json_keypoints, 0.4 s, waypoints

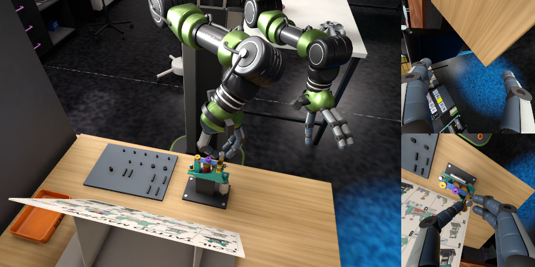R 547 135 1055, -3 5 -100, -52 85 6, 15, tips 0 -16 145, 12 16 147, -12 15 147. L 413 404 1008, 61 33 -72, -63 -34 -69, 126, tips 0 75 145, 12 -74 147, -12 -74 147. Base. Camera 952 165 1533, -68 -13 -72, -20 98 1
{"right": {"points": [550.7, 129.5, 1175.1, 555.8, 120.5, 1054.2, 537.8, 150.4, 1056.3], "thumb": [0.0, -16.4, 145.2], "index": [11.5, 16.1, 146.7], "middle": [-11.5, 15.2, 146.9]}, "left": {"points": [340.2, 364.2, 1094.5, 367.1, 379.1, 957.4, 459.5, 429.3, 1058.9], "thumb": [0.0, 75.2, 145.4], "index": [11.5, -74.0, 146.5], "middle": [-11.5, -74.0, 146.5]}, "base": [0.0, 0.0, 0.000]}

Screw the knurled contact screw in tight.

{"right": {"points": [553.9, 137.8, 1174.8, 562.1, 137.7, 1054.2, 532.8, 135.6, 1055.8], "thumb": [0.0, -12.3, 146.1], "index": [11.5, 11.5, 147.2], "middle": [-11.5, 9.4, 146.9]}, "left": {"points": [339.5, 363.9, 1094.8, 366.4, 379.0, 957.8, 458.8, 429.0, 1059.3], "index": [11.5, -74.1, 146.5], "middle": [-11.5, -74.1, 146.5]}, "base": [0.0, -0.1, 0.000]}
